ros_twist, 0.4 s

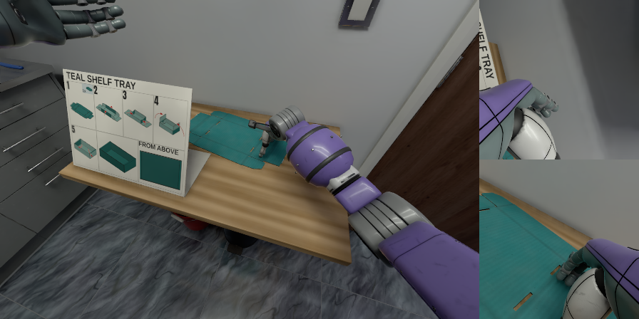R 691 -87 18, 8 19 -98, 98 -21 4, 70, tips 18 3 124, 21 87 126, 4 88 125, -12 88 122. L 512 183 455, 45 -88 12, -85 -39 35, 96, tips 15 12 123, 21 -106 124, 4 -106 125, -13 -107 122. Base. Head 0 46. Camera 178 0 476, 69 0 -72, 0 -100 0

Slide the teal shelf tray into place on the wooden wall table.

right_twist: {linear: {x: -0.062, y: -0.137, z: 0.000}, angular: {x: -0.02, y: 0.00, z: 0.09}}
right_gripper: {position: 0.046}
right_thumb: {thumb_x: 0.005, thumb_y: 0.044, thumb_z: 0.001}
right_index: {index_x: 0.000, index_y: -0.020, index_z: 0.000}
right_middle: {middle_x: 0.001, middle_y: -0.012, middle_z: 0.000}
right_ring: {ring_x: 0.000, ring_y: 0.000, ring_z: 0.000}
left_twist: {linear: {x: 0.000, y: 0.000, z: 0.000}, angular: {x: 0.00, y: 0.00, z: 0.00}}
left_gripper: {position: 0.096}
left_thumb: {thumb_x: 0.000, thumb_y: 0.000, thumb_z: 0.000}
left_index: {index_x: 0.000, index_y: 0.000, index_z: 0.000}
left_middle: {middle_x: 0.000, middle_y: 0.000, middle_z: 0.000}
left_ring: {ring_x: 0.000, ring_y: 0.000, ring_z: 0.000}
cmd_vel: {linear: {x: 0.000, y: 0.000}, angular: {z: 0.000}}
head: {pan: 0.00, tilt: 0.00}
